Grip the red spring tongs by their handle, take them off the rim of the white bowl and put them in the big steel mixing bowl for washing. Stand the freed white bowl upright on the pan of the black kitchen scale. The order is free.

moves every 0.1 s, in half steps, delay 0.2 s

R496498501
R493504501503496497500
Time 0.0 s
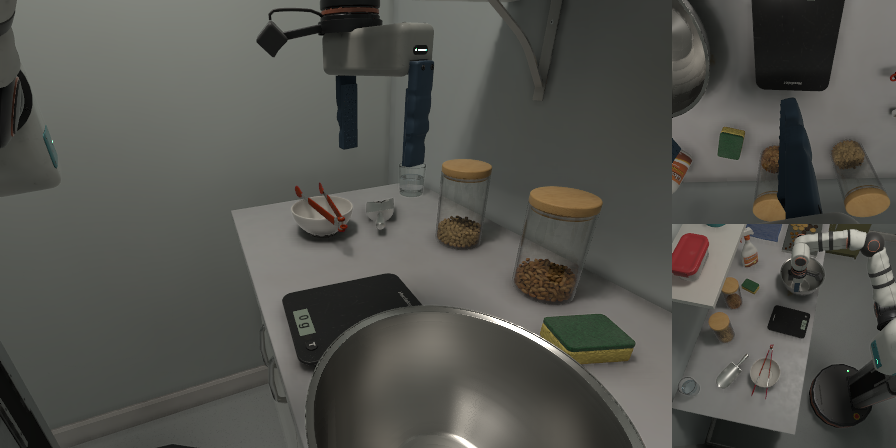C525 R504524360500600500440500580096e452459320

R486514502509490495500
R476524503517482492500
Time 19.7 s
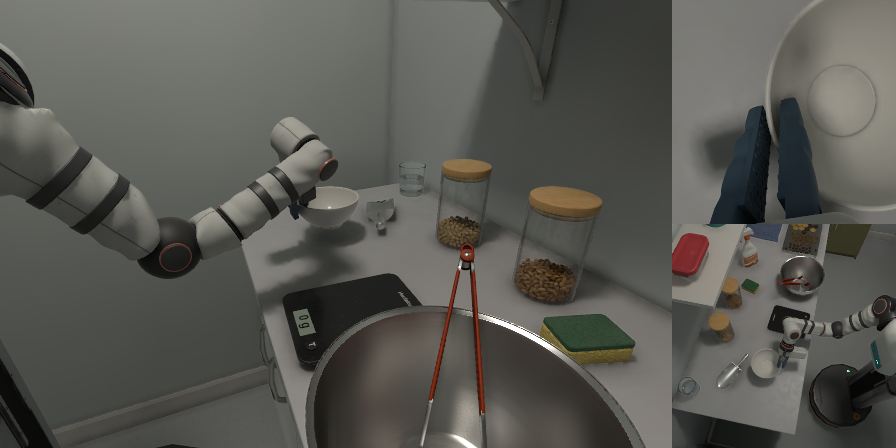C525 R479576430499584555587474541012e439559352

R536492400500552500500
R535492401500552497500
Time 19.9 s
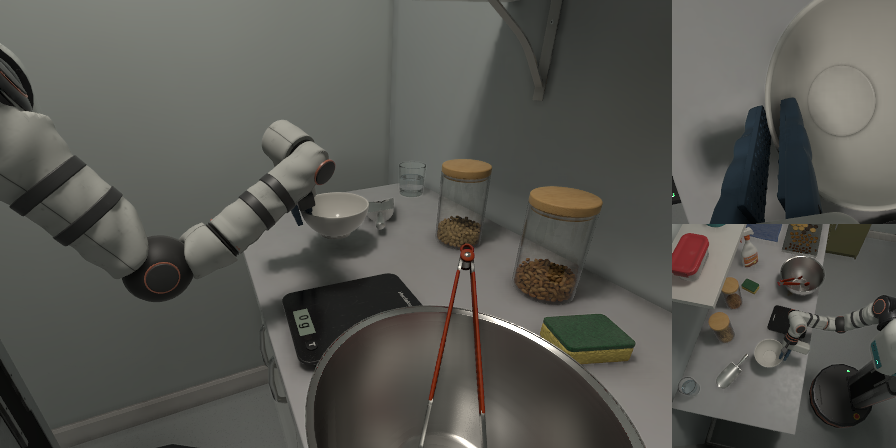C525 R483576419509584554594474524012e440560341

R532494401500552497500
R532496401500552497500
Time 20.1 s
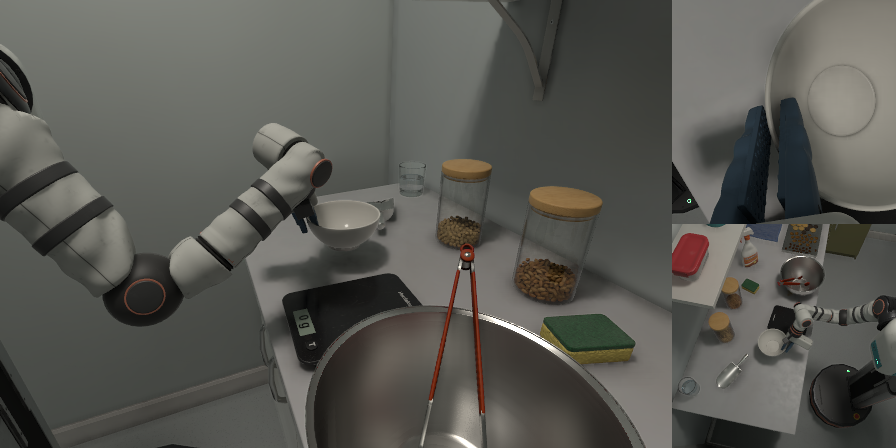C525 R487575408520584551597475504012e441558329

R530498405499552499500
R526500415499548499500
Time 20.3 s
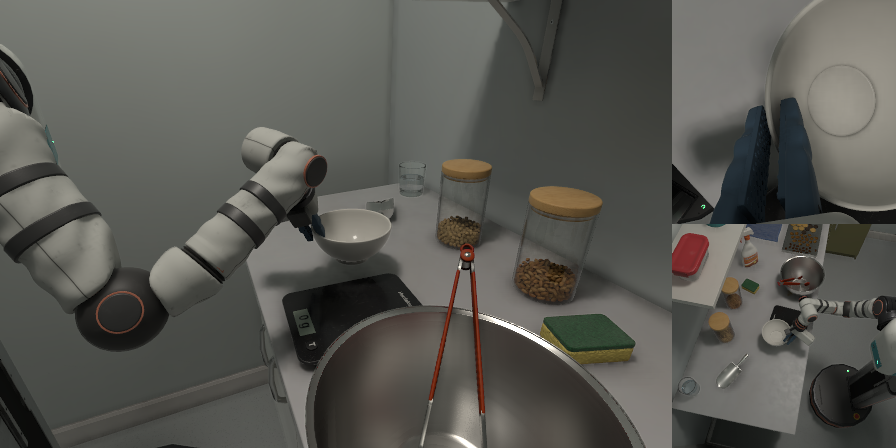C525 R490575400527584547596475489012e442556323

R519506434500540497500
R512510457500530497500
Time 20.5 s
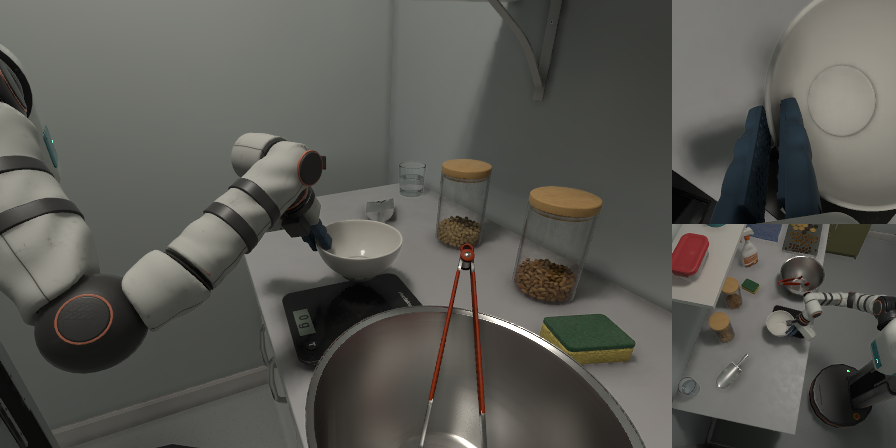C525 R494575387538584539591475466012e444547308

R507514475499518499500
R502516487499510499500
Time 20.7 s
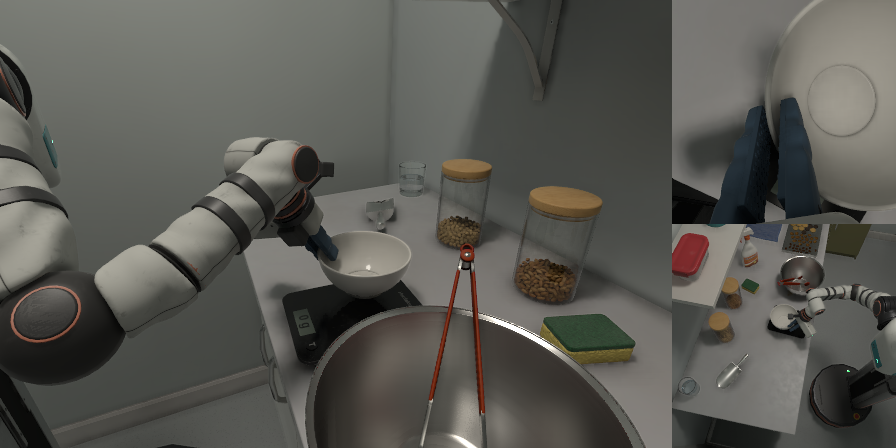C525 R496576380543584533585475454012e444543303

R499518496
R497516500
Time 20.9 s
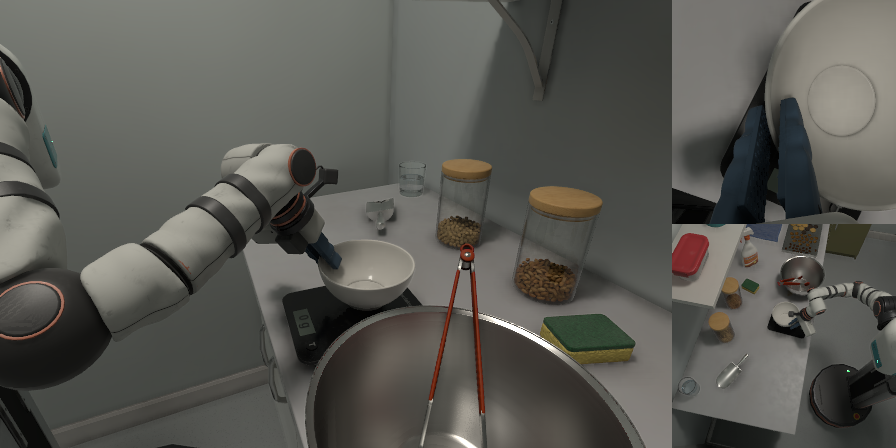C525 R497578378545584531583475450012e444543303

R497508500
hold
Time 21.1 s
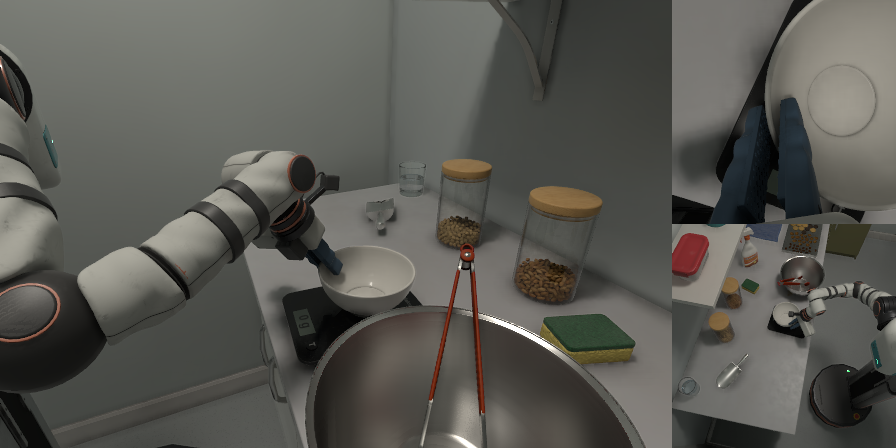C525 R497580378545584530582475448012e442544302

R499498501
hold
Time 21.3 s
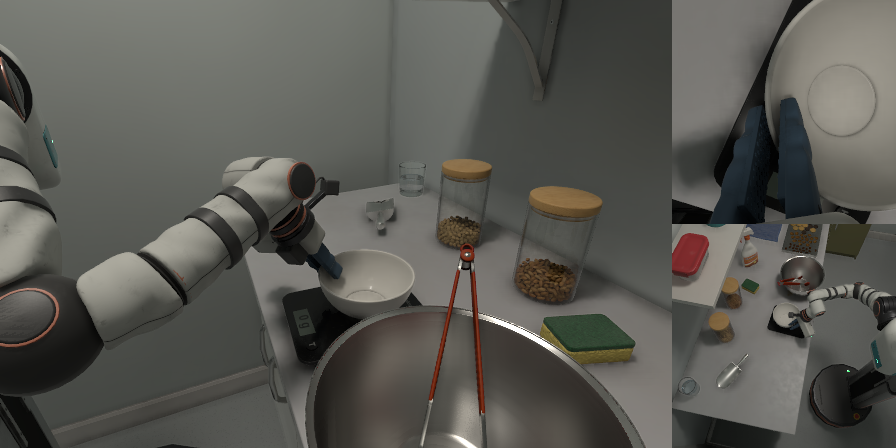C525 R497581378545584530582475448012e442544302

R499498501499500499500
R499500501500500500524
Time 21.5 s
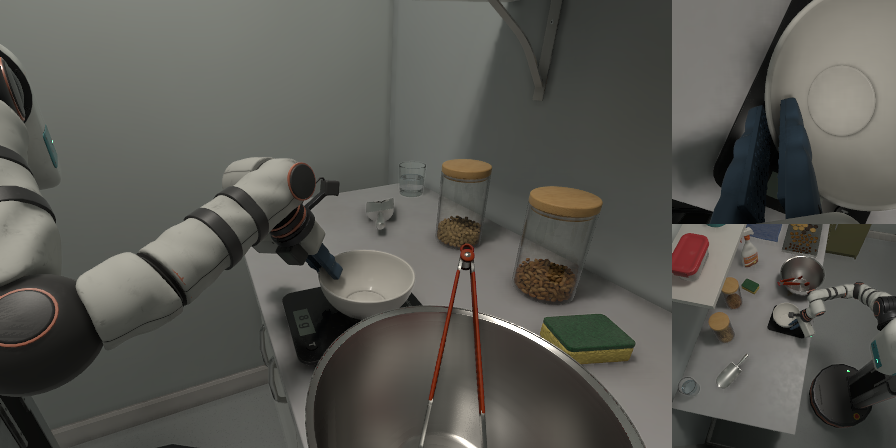C525 R497581378545584530582474448012e442544303

hold
hold
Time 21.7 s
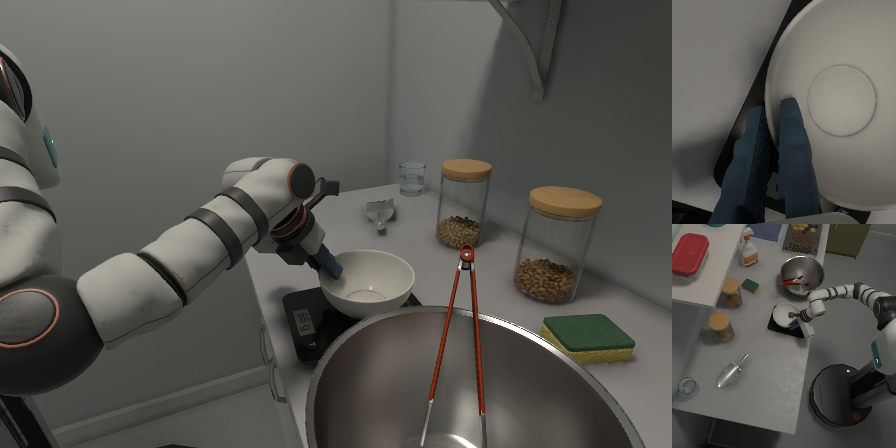C525 R497581378545584530582474448012e442544303

hold
hold
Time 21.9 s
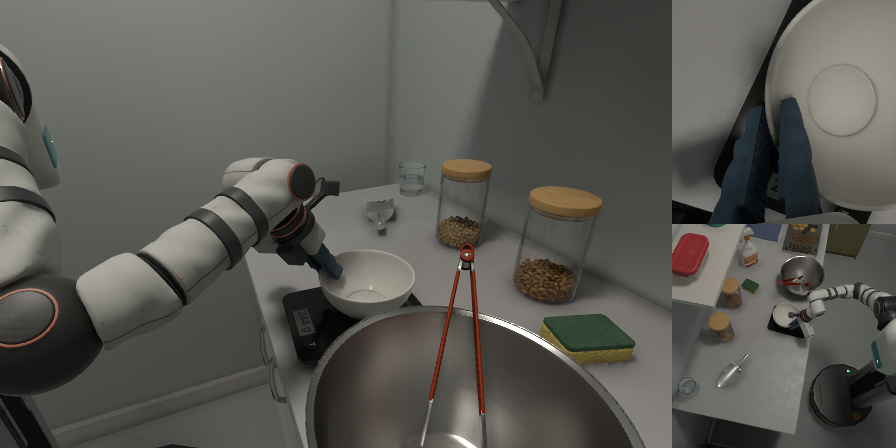C525 R497581378545584530582475448012e442544303

hold
R497496500
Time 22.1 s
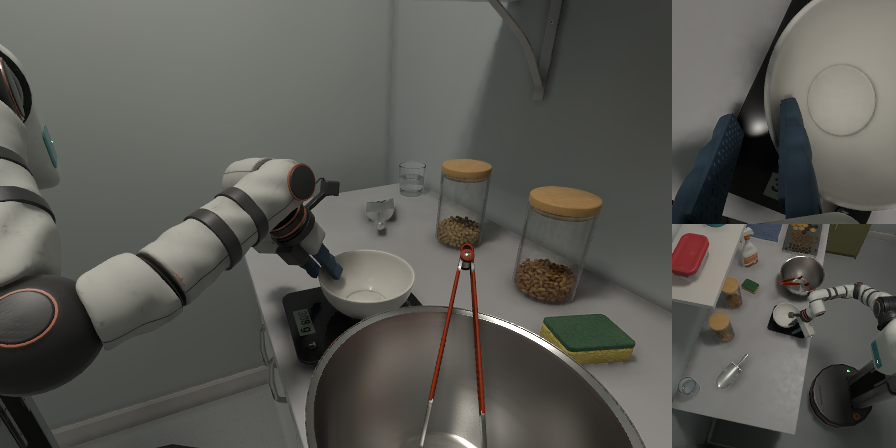C525 R497581378545584530582475448036e442544303

R497478494
R495456486
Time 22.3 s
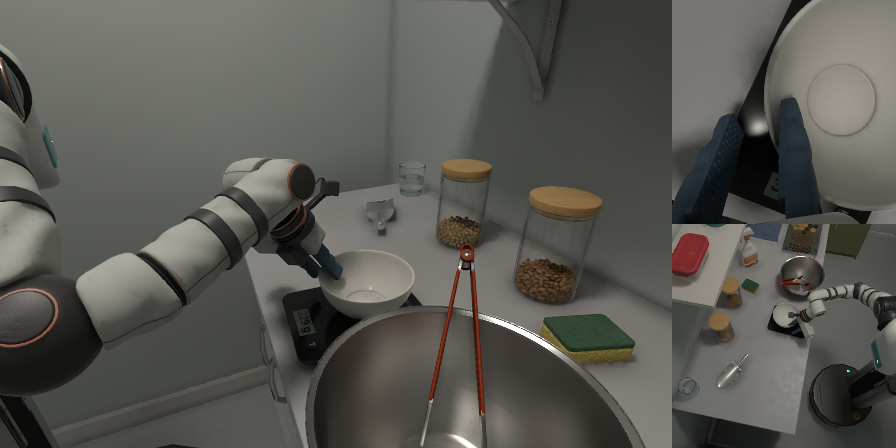C525 R497581377545584530582475448036e442544302

R487428482499500499503
R478406485499500499523
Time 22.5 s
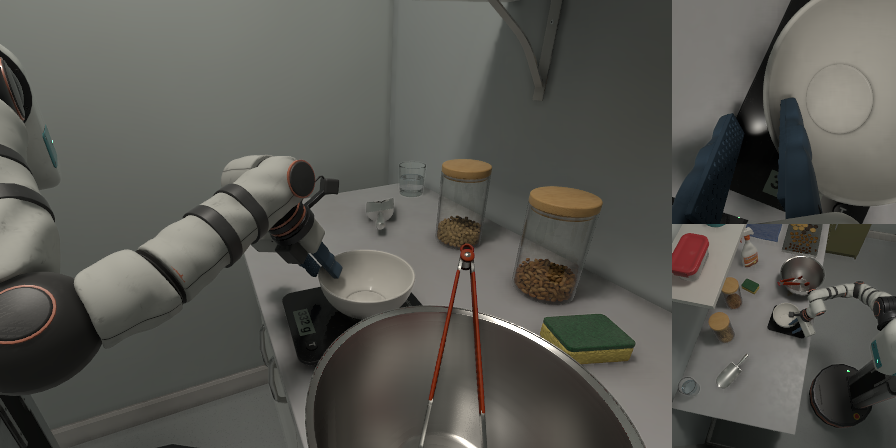C525 R497578376545584530582475448036e445538299

R479396489
R486400496500500500531
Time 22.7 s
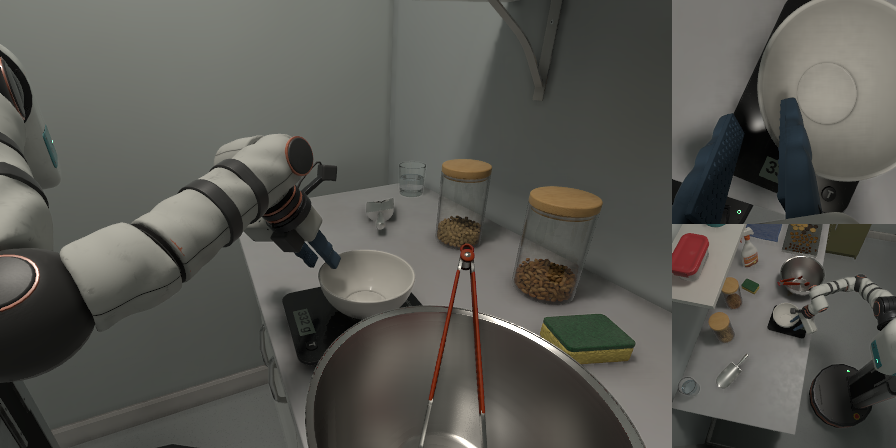C525 R496572375546584530582474448036e447533297

R493422501
R500448503500500500500
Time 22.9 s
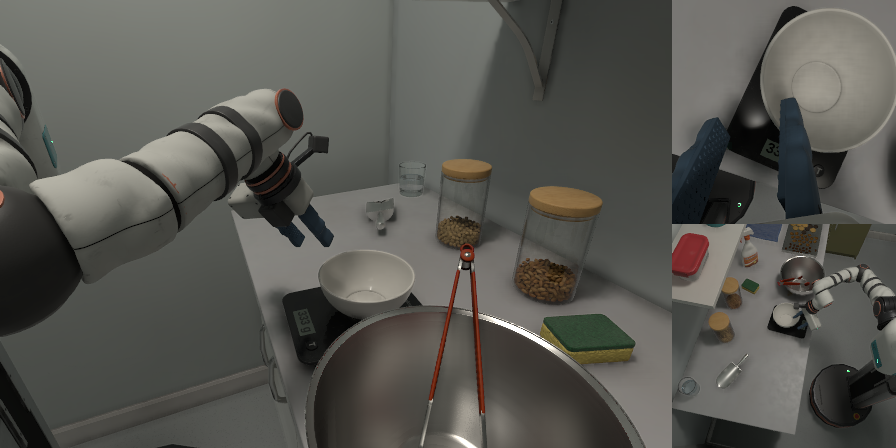C525 R493558373546584530582474448065e451516293

R500472503
hold
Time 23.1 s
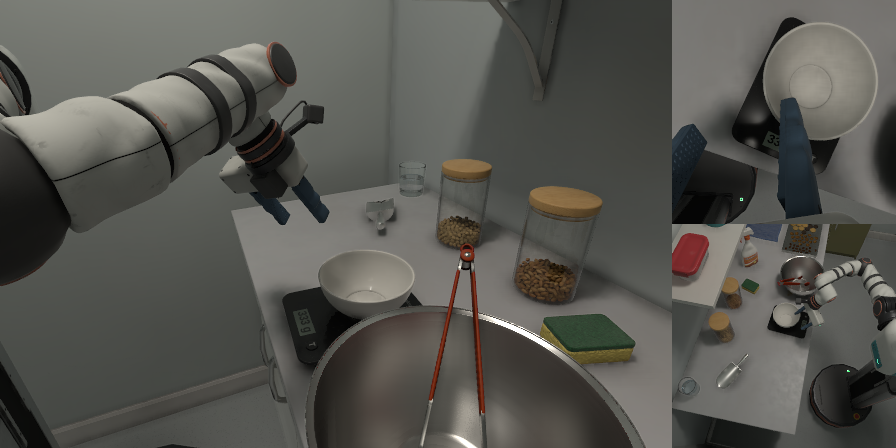C525 R493550373545584530582474448070e452514293

hold
R500500503
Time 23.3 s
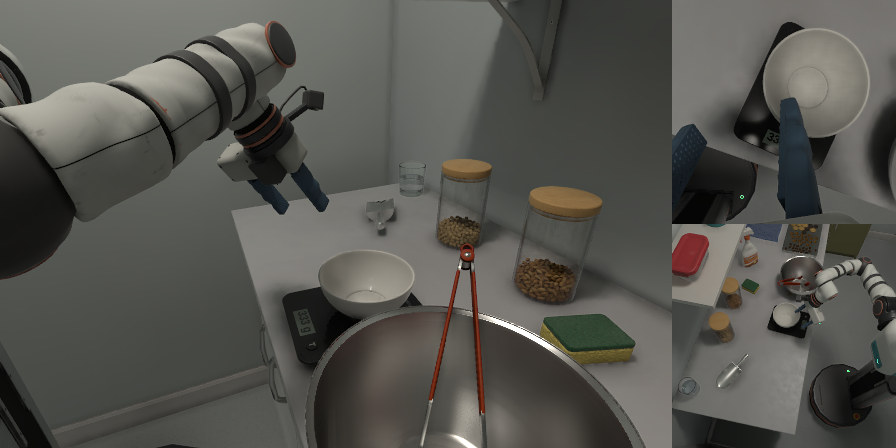C525 R493548373545584530582474448070e452514294

hold
hold
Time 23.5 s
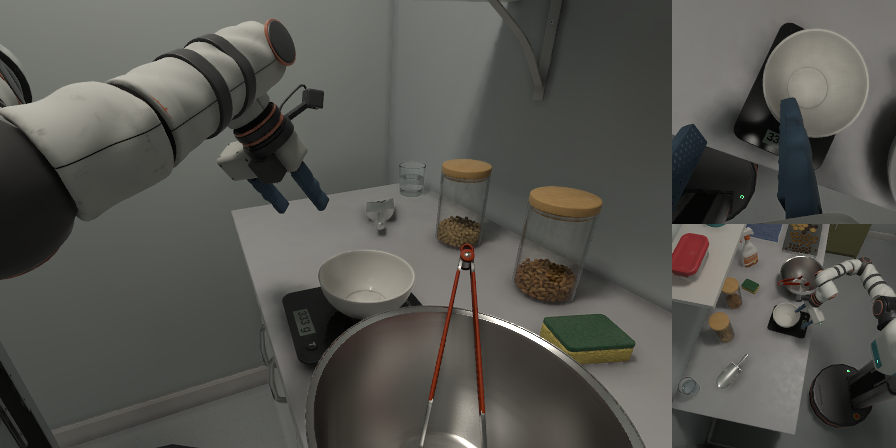C525 R493548373545584530582474448070e452514294

hold
hold
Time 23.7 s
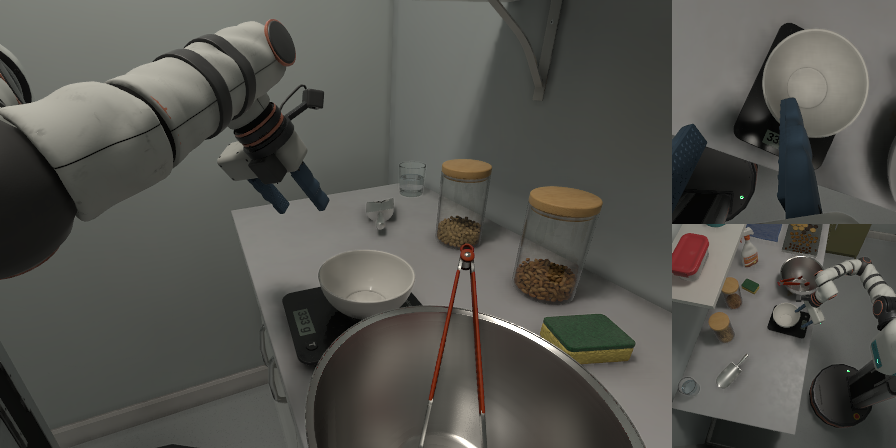C525 R493548373545584530582474448070e452514294

hold
hold
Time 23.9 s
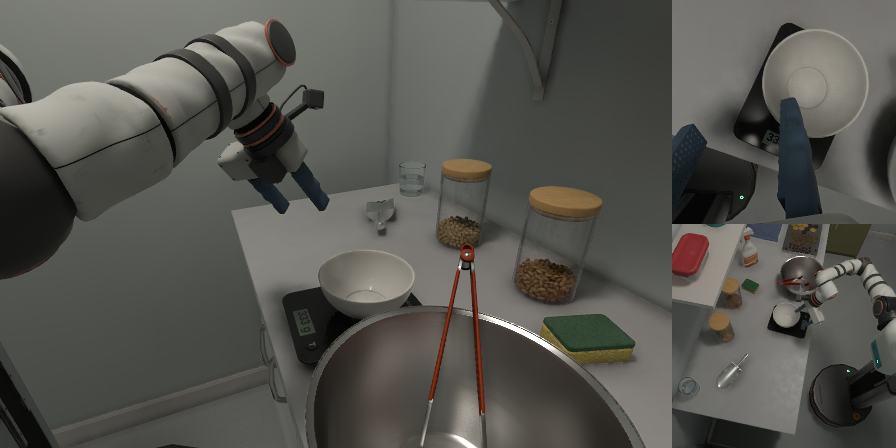C525 R493548373545584530582474448070e452514294

hold
hold
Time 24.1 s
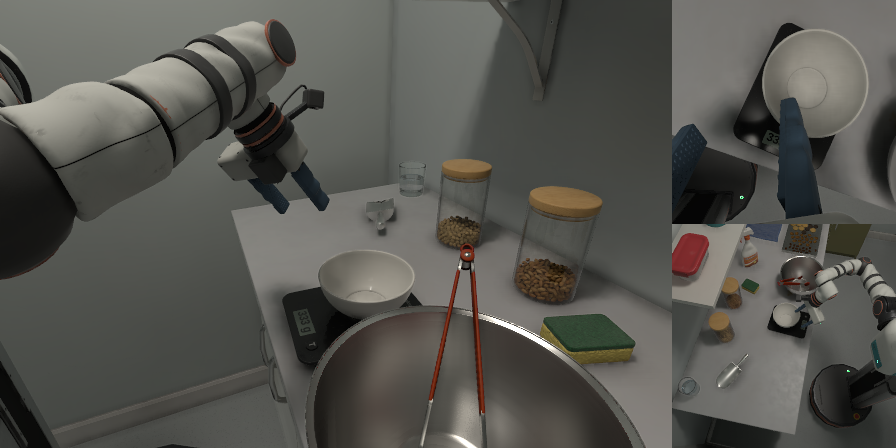C525 R493548373545584530582474448070e452514294

done
